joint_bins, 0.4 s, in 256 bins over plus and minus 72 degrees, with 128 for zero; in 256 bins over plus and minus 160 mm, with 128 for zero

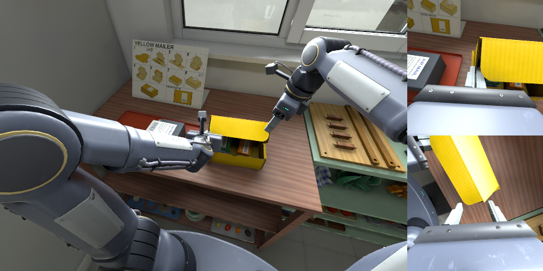R joints -25 26 1 73 -10 80 -48, 492 -58 224, 8 20 -98, 96 -27 3, 60. L joints -71 15 -49 134 -111 31 125, 464 146 126, 83 10 -54, 11 -99 -1, 2. Torso joints 386. Base. Head 18 48. Camera 47 25 598, 63 21 -74, 32 -95 0

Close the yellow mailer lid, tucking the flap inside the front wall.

120 152 133 103 117 150 107 140 128 128 128 128 128 128 128 0 128 128 128 128 128 128
